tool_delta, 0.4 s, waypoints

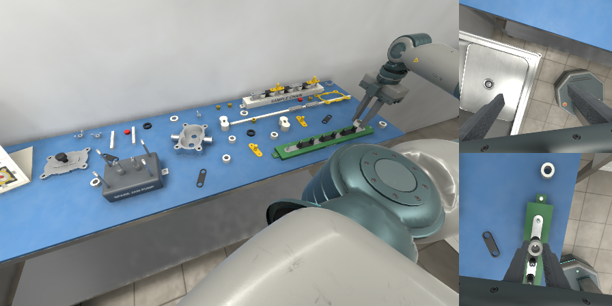R 503 462 558, 0 100 0, 32 0 -95, 27. L -618 225 -123, 0 100 0, 72 0 70, 128. Base. Head -44 49. Camera 533, 0 76 65, 100 0 0

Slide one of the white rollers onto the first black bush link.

R500500512500500500473 L500500500 B500500500 E501500
